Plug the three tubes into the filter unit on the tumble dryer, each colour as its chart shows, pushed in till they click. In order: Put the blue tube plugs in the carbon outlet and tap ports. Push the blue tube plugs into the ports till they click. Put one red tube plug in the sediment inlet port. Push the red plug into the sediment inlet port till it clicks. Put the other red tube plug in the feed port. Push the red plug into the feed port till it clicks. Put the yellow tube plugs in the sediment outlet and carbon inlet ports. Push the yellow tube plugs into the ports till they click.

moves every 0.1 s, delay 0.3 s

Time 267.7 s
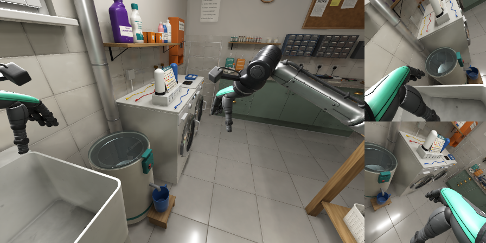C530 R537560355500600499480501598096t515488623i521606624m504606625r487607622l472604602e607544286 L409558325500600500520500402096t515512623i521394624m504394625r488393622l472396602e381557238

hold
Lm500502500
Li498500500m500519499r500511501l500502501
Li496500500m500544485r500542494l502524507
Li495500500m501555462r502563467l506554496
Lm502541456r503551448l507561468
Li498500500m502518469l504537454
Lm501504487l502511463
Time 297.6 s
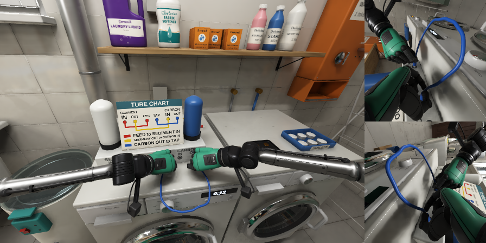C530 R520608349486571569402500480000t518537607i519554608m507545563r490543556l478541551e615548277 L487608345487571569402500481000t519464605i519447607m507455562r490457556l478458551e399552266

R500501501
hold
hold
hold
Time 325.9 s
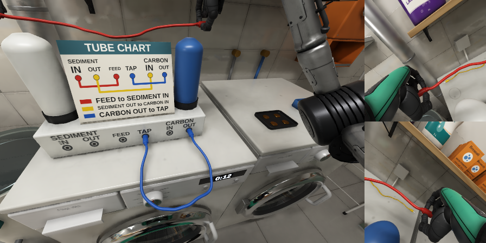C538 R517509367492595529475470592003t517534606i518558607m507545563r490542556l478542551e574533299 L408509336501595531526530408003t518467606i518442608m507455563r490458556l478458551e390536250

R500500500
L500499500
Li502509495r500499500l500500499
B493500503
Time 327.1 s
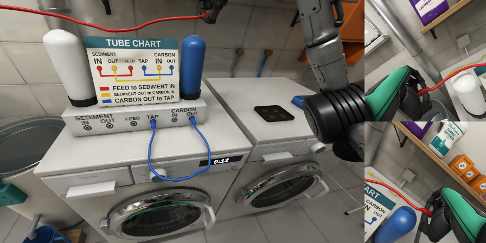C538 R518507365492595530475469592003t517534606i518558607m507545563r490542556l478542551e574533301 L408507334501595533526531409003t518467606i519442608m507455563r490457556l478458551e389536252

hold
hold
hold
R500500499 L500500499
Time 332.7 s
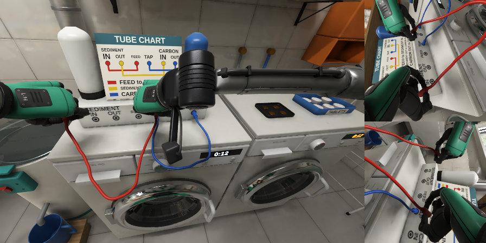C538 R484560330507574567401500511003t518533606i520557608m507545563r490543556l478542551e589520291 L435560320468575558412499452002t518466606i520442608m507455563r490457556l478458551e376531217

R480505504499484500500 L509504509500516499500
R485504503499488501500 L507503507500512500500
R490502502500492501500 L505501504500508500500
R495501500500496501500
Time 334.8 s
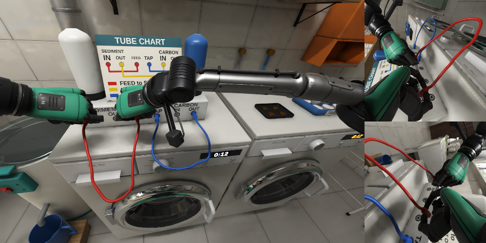C538 R472568333490578561401500483003t518533607i520557608m507545563r490543556l478542551e583525295 L440568326488580559402500480003t519467606i520442608m507455563r490457556l478458551e377531224

R499513506498502500500 L499513504496500500500
R499508504 L499507504
R499504502 L500504503
hold
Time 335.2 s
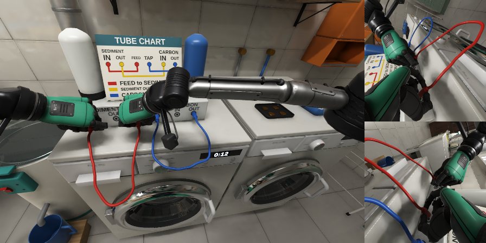C538 R472575335493582557401500487003t518533607i520557608m507545563r490543556l478542551e580528297 L440576327490585552402500480003t519467606i520442608m507455563r490457556l478458551e379533228

hold
R500499500
hold
hold
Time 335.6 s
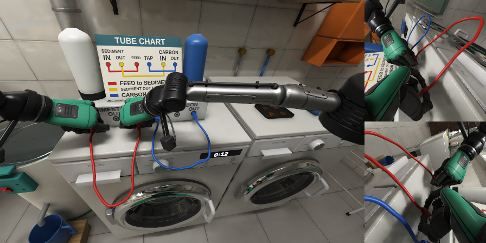C538 R471577336493582556401500487003t518533607i520557608m507545563r490543556l478542551e580529297 L440577328489585551402500480003t519467606i520442608m507455563r490457556l478458551e379533229

hold
L500499500
hold
L500499500
L500499500
Rt503509496i500491495
hold
R500499501499499500500 L500499501
R500499502 L500499502
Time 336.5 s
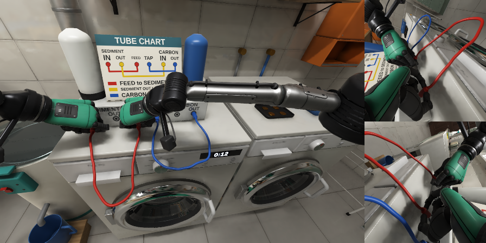C538 R471577336493582557401500487003t519533607i520557608m507545563r490543556l478542551e580529297 L439577329489585551402500480003t519467606i520442608m507455563r490457556l478458551e379533229

R500499504499499500500 L500500504
R499500504e499496500 L499500504
R499499504502499500500 L499499504502500500500
R499497503505498500500t500509496i501492496 L499498502505500501500
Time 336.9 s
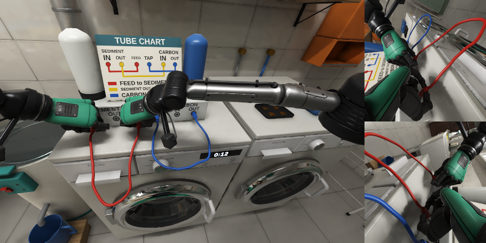C538 R471577337492583555401500486003t520533607i519557607m507545563r490543556l478542551e580529297 L439577330489585551402500480003t519467606i520442608m507455563r490457556l478458551e379533230

R500497503507498501500 L500497502508500501500
R500497503507498502500 L500496502508501501500
R501497504507498502500 L499496502508501502500
R500496504508498501500 L499496503509501502500
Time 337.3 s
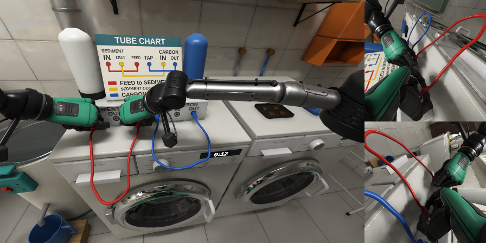C538 R471576338490580560401500484003t522533607i519557607m507545563r490543556l478542551e580528297 L439576331489582556402500480003t519467606i520442608m507455563r490457556l478458551e379533229

R500497505507498501500t497509496 L499497503507500501500
R499499505 L499498504504500501500
R499499507 L498499505
R499499508 L498499507
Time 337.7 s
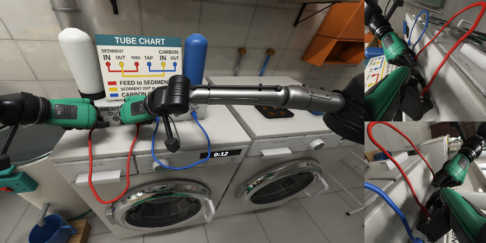C538 R470575339486573567402500480003t522533607i519557607m507545563r490543556l478542551e582529297 L439575332488575566402500481003t520467606i520442608m507455563r490457556l478458551e378534226

R499500507
hold
L498499503
Rt499506498i501495499
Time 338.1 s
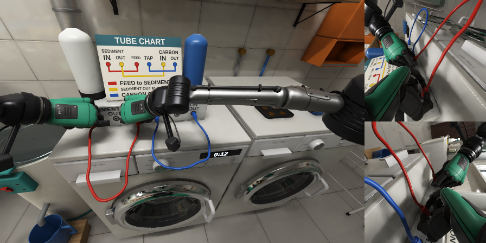C538 R470575340486573567402500480003t520533606i519557607m507545563r490543556l478542551e581529297 L439575333488574566402500482003t520467606i520442608m507455563r490457556l478458551e378534227

hold
hold
Rt500507497i501494498
Ri501494497
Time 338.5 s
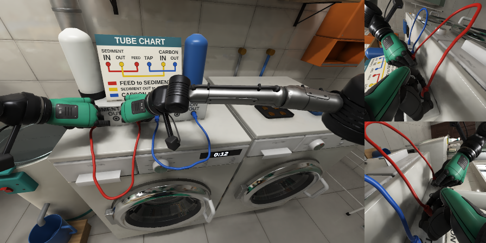C538 R470574341486572568402500480000t519539605i520550606m507545562r490543556l478542551e581529297 L439575333488574566402500482003t520467606i520442608m507455563r490457556l478458551e378534227

Rt500508496i500494497
Rt500509496i498494497
hold
L498499502t499496498i500505497
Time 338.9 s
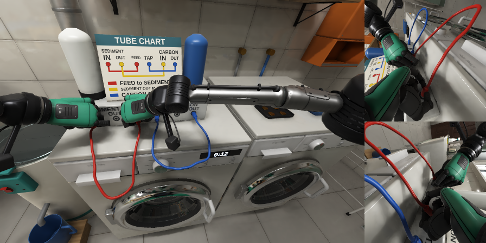C538 R470574341486572568402500480000t518539606i523548606m506545562r490543556l478542551e581529297 L439575333488574566402500482003t520467606i520442608m507455563r490457556l478458551e378534227

Rt501509495i500492495 L499499500t500499500i500501500
Rt501510495 Lt500501500i500499500
L500499499t500502500i500499500
L500500496501500500500t500503500i500498500
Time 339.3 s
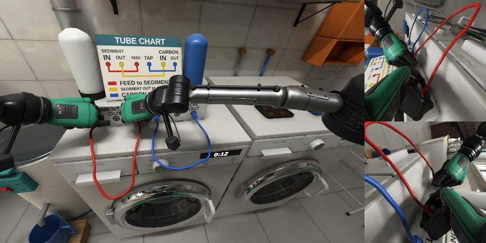C538 R470574341486573567402500480000t517539606i520549607m506545562r490543556l478542551e581529297 L439575333487574566402500482003t520467606i519441608m507455563r490457556l478458551e378534227

Ri501492494 L501500491502500500500t500503500i500498500
L502500486503500500500t499505500i499494499m500501504r500501502l500501501
L502500484503500501500t498502500m500500506r500501504l501502505
L502500487502500501500m500500506r500503505l501501504
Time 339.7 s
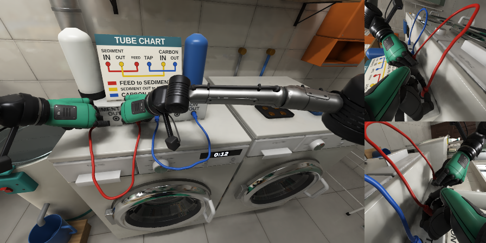C538 R470575341486573567402500480000t517540607i520549608m506545562r490543556l478542551e581529296 L439575331487573567402500481008t520470606i520439609m507455563r490457556l478458551e377535224

L501500494501500500500t498499500i499499500m499500506r500501506l500500505
Lm499501505l500501504
Lm500501504r500499503l501501504
Lt500495500i500505500r500501503l501501503
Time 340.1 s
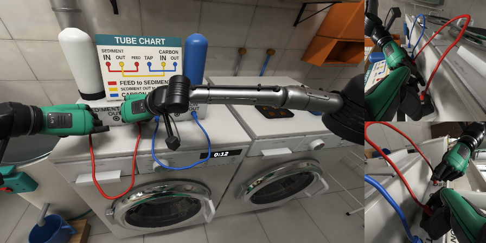C538 R470574341486572568402500480000t517540607i519550608m507545562r490543556l478542551e581529297 L440575326487570570402500481012t518472606i518434608m507456570r490460561l478460555e376535220

Lr500501502
Li500505500
Li501505500
Lt500499500i501505500
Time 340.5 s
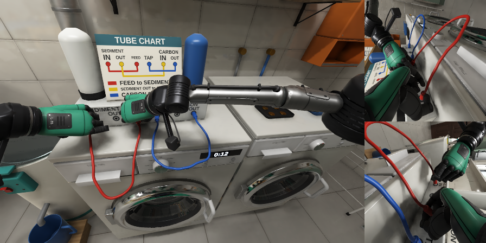C538 R470574341486573568402500480000t517540607i519550608m507545562r490543556l478542551e581529297 L440575326487571570402500481006t518468606i518438608m507457574r490460566l479461560e376535220

Lt500499500i501505500
Lt500497500i500505500
Lt500497500i500505500
Lt500497500i501505500
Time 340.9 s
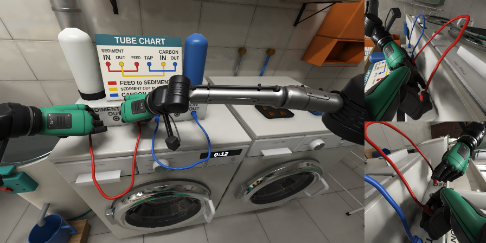C538 R470574341486573567402500480000t517540607i519550608m507545562r490543556l478542551e581529297 L440575326487571570402500481001t518466606i519443608m507457574r490460566l479461560e376535220

Lt500496500i501505499
Li501503499
Lt500498498i500503498
L500500501t500495497i501506496m500500498r500500499l500499498
Lt500492495i501509494m500500497r500500497l501500497
Lt501491495i502510494m500500497l501500497
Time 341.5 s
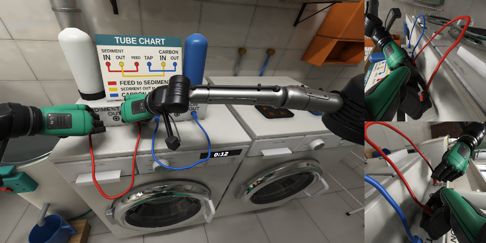C538 R470574341486573567402500480000t517540607i519550608m507545562r490543556l478542551e581529297 L440575326487571570402500481000t518464607i519447609m507457574r490460566l479461560e376535220

Li502509495m500500497r500500497l501499497
Lm500500497r500500497l501500497
Lm500500497l500500498
Lm500500497r500500497l500500498
L499500503t500489494i502511493m500500497l500500498
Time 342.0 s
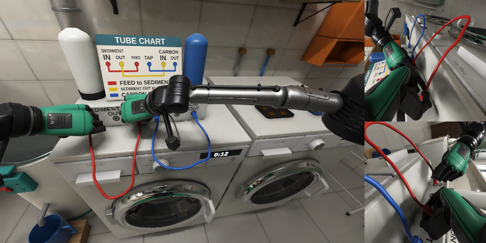C538 R470574341486573567402500480000t517540607i519550608m507545562r490543556l478542551e581529297 L440575326487571570402500481000t518464607i519448608m507457569r490460562l479460555e376535220

L498500508t501488494m500500497r500499497l500499498
L498500512m500500497l500499498
L497500512m500499498
L498500509m500499498r500499499l500499499
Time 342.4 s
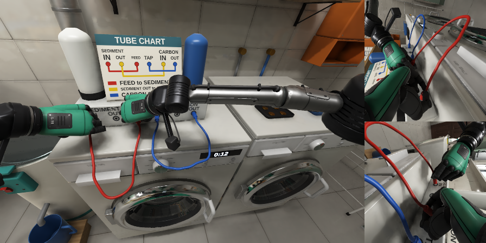C538 R470574341486572568402500480000t517540607i519550608m507545562r490543556l478542551e581529297 L440575327487571570402500482000t519464606i520448608m507457566r490460559l479460553e377535221

L499500507m500499499
Lr500499499l500499499
L498501506r499499499
L497501506
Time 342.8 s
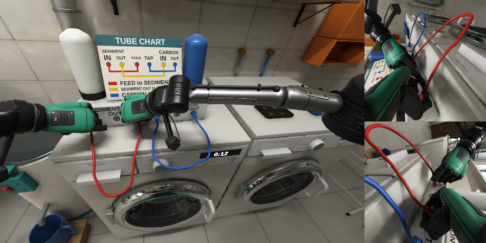C538 R470574341486572568402500480000t517540607i519550608m507545562r490543556l478542551e581529297 L439575329487571570402500482000t519464606i520448608m507456563r490459557l478459551e377535223

L496500507r500498499
hold
L498500507r500499500
L499500508
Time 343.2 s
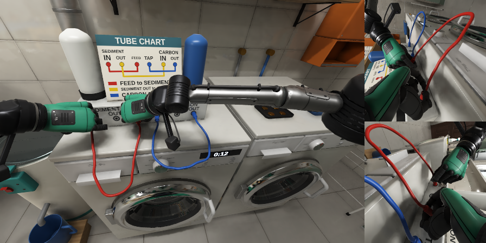C538 R470574341486572568402500480000t517540607i519550608m507545562r490543556l478542551e581529297 L439575330487571570402500482000t519464606i520448607m507455563r490458556l478458551e377535223

hold
hold
L497501508
hold
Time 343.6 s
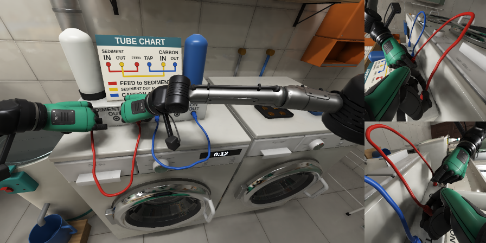C538 R470574341486572568402500480000t517540607i519550608m507545562r490543556l478542551e581529297 L439574330487571570402500482000t519464606i520448607m507455563r490457556l478458551e377535224

hold
R500501501 L497501507t500489495
R500500499 L497501506t499493497i500505497m500500502r500501502l500501501
R501499497 L498501504t499503501i499493500m500501506r500502505l501501503
R501498494 L498500502t498510502i497484501m499499508r500501506l501503506
R502498493 L499500500t498511501i497483502m499501509r500501504l501501505
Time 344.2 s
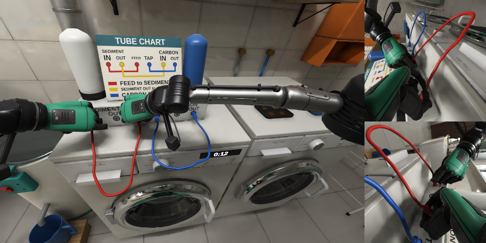C538 R470574341486572568402500480000t517540607i519550608m507545562r490543556l478542551e581529297 L439575330487571570402500482000t519464605i520448607m507455563r490457556l478458551e377535223

R503496492500501500500 L501500495t499510501m500500506l500501503
R505491488499503500500 L502495492499498499500i499496500m500501503r500500502l500500502
R507485485499506500500 L502490492499496498500t500502500r500500502
R511479482498510500500e504488496 L501484492498493496500r500500502l500500502
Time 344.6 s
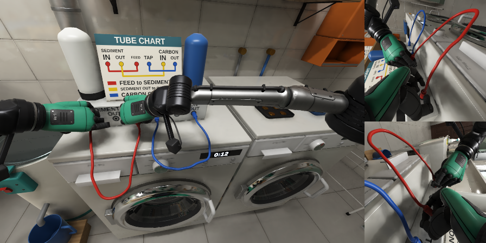C538 R471573337487573567402500481000t517540607i519550608m507545562r490543556l478542551e583528295 L439575329487571570402500481016t517474606i517431608m506456573r490459562l479461556e377535221

R514475481497513499500e505483495 L501480491497490495500r500500502
R517475482496515500500e506483494 L500477491496489495500l501500502
R520478486495516501500 L498479490496488496500r500501501
R524485493494517501500 L493483490496487497500r500501501
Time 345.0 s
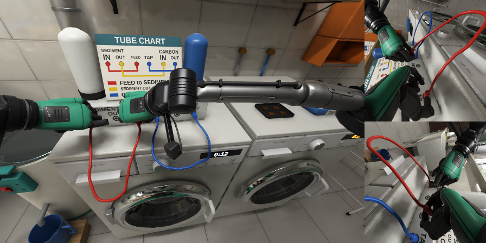C538 R476565330495574567400500494000t517540607i519550608m507545562r490543556l478542551e585524294 L439568325484573566404504472018t517476606i517430608m506457574r490459564l478461559e376534219

R527491500494517502500 L490487489496487497500
R529494504494517503500 L488489489496487498500
R529495505494517503500 L488490489496487498500
R530496505493517503500 L488489488496487498500
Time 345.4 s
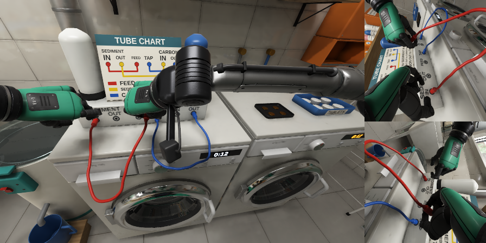C538 R486559327509579560402497518000t517540607i519550608m507545562r490543556l478542551e590521291 L436562321477578558411507455018t517476606i517430608m506457574r490460566l479461560e376533216

R530497505493517502500 L487490488495487498500
R529496506494517502500e513496491 L486490489495487499500
R529496506494517503500 L487490489496487499500
R529496505494517503500 L487490488496487499500
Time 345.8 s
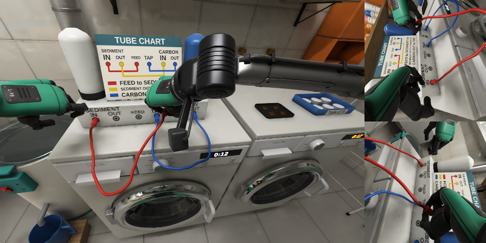C538 R500557328519586548410496544000t517540607i519550608m507545562r490543556l478542551e597521287 L430557315468582547423506436018t517476606i517430608m506457574r490460566l479461560e376532213

R530496505494517503500 L487490488496487498500
R530496505494517503500 L487490488495487498500
R529497506494517503500 L488490489495487498500
R528499507494517503500 L489491490496488499500
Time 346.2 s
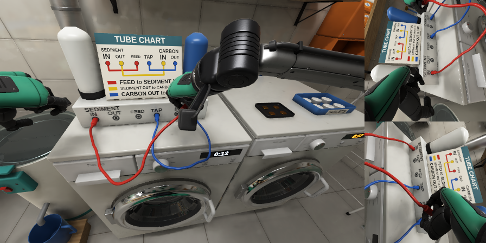C538 R512556330525590536422496563000t517540607i519550608m507545562r490543556l478542551e602521283 L425553310463585537435504424018t517476606i517430608m506457574r490460566l479461560e375531210

R528502508494516504500 L491493492497490499500
R526508509495516505500e511504491 L493495494498493500500
R524513511496516506500e510505491 L496497497499496500500
R523516512496516507500
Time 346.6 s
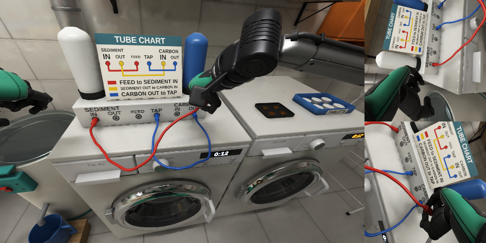C538 R525556332526594520442499581000t517540607i519550608m507545562r490543556l478542551e607523279 L420550305459588524450501413018t517476606i517430608m506457574r490460566l479461560e376530210

R523518513496516508500
R522519513497516508500
R521519513497515507500
R517519511497513506500
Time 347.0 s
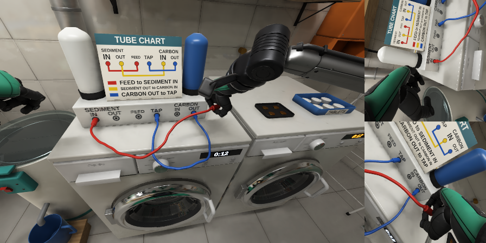C538 R535564337519598509463499593000t517540607i519550608m507545562r490543556l478542551e612526275 L419549305459588523452500412018t517476606i517430608m506457574r490460566l479461560e376530210

R513519508498510505500
R508519505499506504500
R504520503
R502518502500500502500
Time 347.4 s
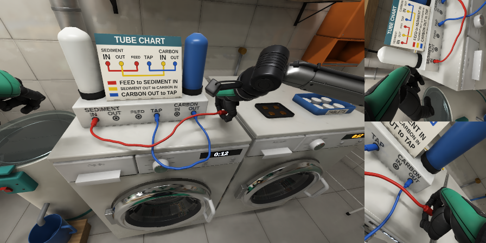C538 R541572341512599503480500598000t517540607i519550608m507545562r490543556l478542551e614530273 L419549305459588523452500412018t517476606i517430608m506457574r490460566l479461560e376530210

R501517501500500502500
R500513500
R500509500
hold
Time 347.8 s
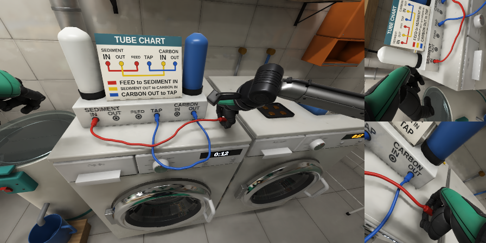C538 R542580342509600502481500598000t517540607i519550608m507545562r490543556l478542551e615532272 L419549305459588523452500412018t517476606i517430608m506457574r490460566l479461560e376530210

hold
hold
hold
R500500500
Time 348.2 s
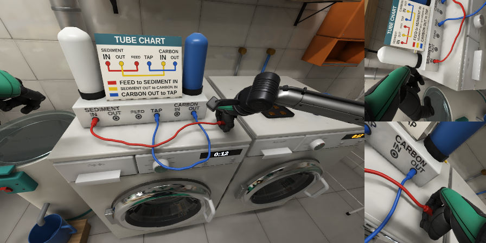C538 R542581342509600502480499598000t517540607i519550608m507545562r490543556l478542551e616533272 L419549305459588523452500412018t517476606i517430608m506457574r490460566l479461560e376530210

Rt501504498i501498497m500500502r500499502l500499501
Rt500494500i499511500m500497505r500498506l501497503
Rt500487501i498519500m500498511r500499506l501498507
Rt499487498i497518500m500499510r500499504
Rt499488500i498511500m500501507r500500502l500500504
Rt500494500r500500502
Rt500498500r500500502l500500502
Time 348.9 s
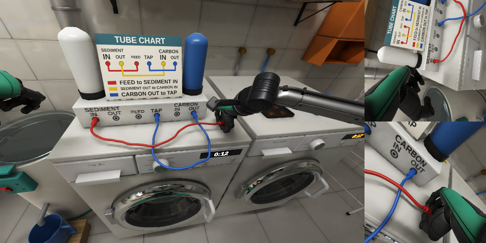C538 R542581342509600502480499598010t517529607i518566608m507543572r490541562l479539557e615533272 L419549305459588523452500412018t517476606i517430608m506457574r490460566l479461560e376530210

Ri500499500r500500502
Rt500501500i500499500r500500502
hold
Rr500499501
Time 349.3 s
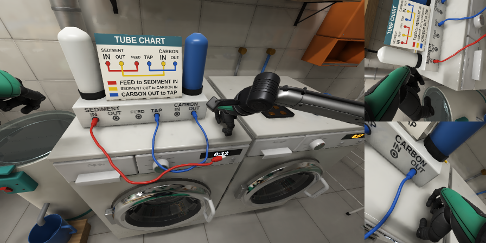C538 R542581342509600502480499598018t517524606i517570607m507543575r490541564l478539560e616533272 L419549305459588523452500412018t517476606i517430608m506457574r490460566l479461560e376530210

hold
hold
hold
hold
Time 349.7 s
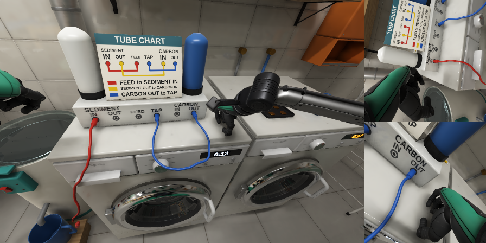C538 R542581342509600502480499598017t517525607i517569607m507543575r490540566l478539560e616533272 L419549305459588523452500412018t517476606i517430608m506457574r490460566l479461560e376530210

hold
hold
hold
hold
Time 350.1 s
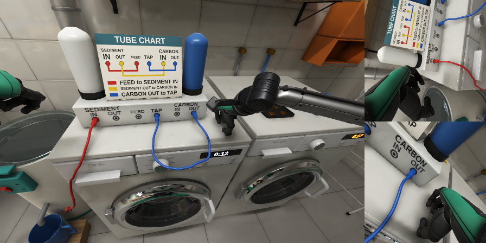C538 R542581342509600502480499598017t517525607i517569607m507543575r490540566l478539560e616533272 L419549305459588523452500412018t517476606i517430608m506457574r490460566l479461560e376530210

hold
hold
hold
hold
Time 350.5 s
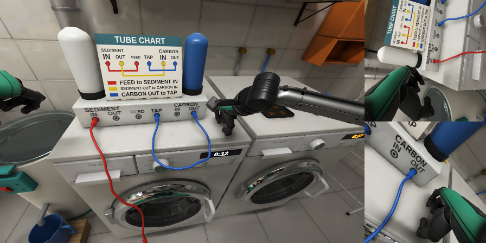C538 R542581342509600502480499598017t517525607i517569607m507543575r490540566l478539560e616533272 L419549305459588523452500412018t517476606i517430608m506457574r490460566l479461560e376530210

hold
hold
hold
hold
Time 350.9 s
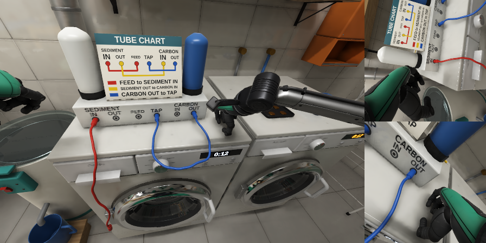C538 R542581342509600502480499598017t517525607i517569607m507543575r490540566l478539560e616533272 L419549305459588523452500412018t517476606i517430608m506457574r490460566l479461560e376530210

hold
hold
hold
hold
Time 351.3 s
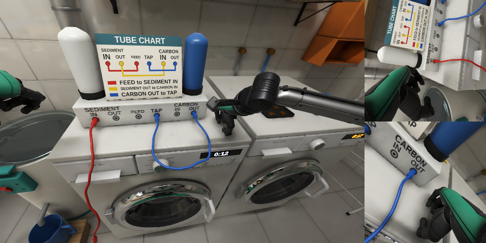C538 R542581342509600502480499598017t517525607i517569607m507543575r490540566l478539560e616533272 L419549305459588523452500412018t517476606i517430608m506457574r490460566l479461560e376530210

hold
hold
hold
hold
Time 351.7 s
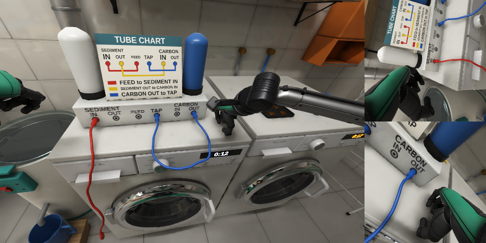C538 R542581342509600502480499598017t517525607i517569607m507543575r490540566l478539560e616533272 L419549305459588523452500412018t517476606i517430608m506457574r490460566l479461560e376530210

hold
hold
hold
hold
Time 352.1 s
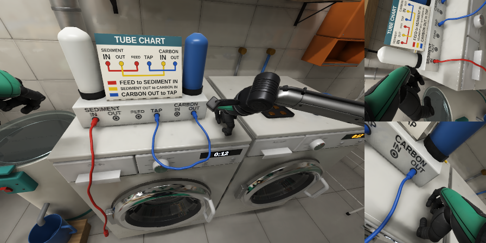C538 R542581342509600502480499598017t517525607i517569607m507543575r490540566l478539560e616533272 L419549305459588523452500412018t517476606i517430608m506457574r490460566l479461560e376530210

hold
hold
hold
hold
